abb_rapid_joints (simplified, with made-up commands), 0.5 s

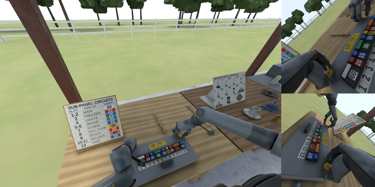R joints -15 77 -7 109 107 -54 -68, 400 -388 78, 1 0 -100, 37 93 0, 32, tips 17 23 124, 26 71 124, 6 71 125, -13 40 67. L joints 20 27 -71 117 -3 -75 58, 397 -60 79, 0 0 -100, -91 42 0, 32, tips 17 -22 124, 26 -70 125, 6 -70 124, -13 -41 66. Torso joints 799. Base. Camera 131 -26 707, 76 -24 -61, -30 -95 0
T_ROB_R: MoveAbsJ [-15.5,77.2,-7.2,109.1,106.6,-54.0,-68.5], v10, fine, tool0;
T_ROB_R: g_MoveTo 31.6;
T_ROB_R: Set_thumb [16.7,22.5,123.7];
T_ROB_R: Set_index [25.7,70.8,124.4];
T_ROB_R: Set_middle [5.6,70.5,124.7];
T_ROB_R: Set_ring [-13.1,40.5,66.6];
T_ROB_L: MoveAbsJ [19.9,26.9,-70.6,117.0,-3.5,-74.6,57.6], v10, fine, tool0;
T_ROB_L: g_MoveTo 31.5;
T_ROB_L: Set_thumb [17.1,-22.4,123.6];
T_ROB_L: Set_index [25.6,-70.3,124.9];
T_ROB_L: Set_middle [5.6,-70.5,124.5];
T_ROB_L: Set_ring [-13.1,-40.6,66.3];
Set_torso [798.6];
Set_base [0.0,0.0,0.0];

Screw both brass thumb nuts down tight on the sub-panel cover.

T_ROB_R: MoveAbsJ [11.2,69.7,-24.5,96.2,103.7,-91.3,-109.7], v300, fine, tool0;
T_ROB_R: g_MoveTo 31.7;
T_ROB_R: Set_thumb [16.9,22.4,123.7];
T_ROB_R: Set_index [25.8,70.7,124.5];
T_ROB_R: Set_middle [5.6,70.6,124.7];
T_ROB_R: Set_ring [-13.2,40.5,66.7];
T_ROB_L: MoveAbsJ [13.5,6.8,-68.5,102.6,-23.1,-101.7,88.3], v200, fine, tool0;
T_ROB_L: g_MoveTo 31.7;
T_ROB_L: Set_thumb [17.4,-22.4,123.6];
T_ROB_L: Set_index [25.7,-70.7,124.9];
T_ROB_L: Set_middle [5.6,-70.6,124.6];
T_ROB_L: Set_ring [-13.4,-40.7,65.8];
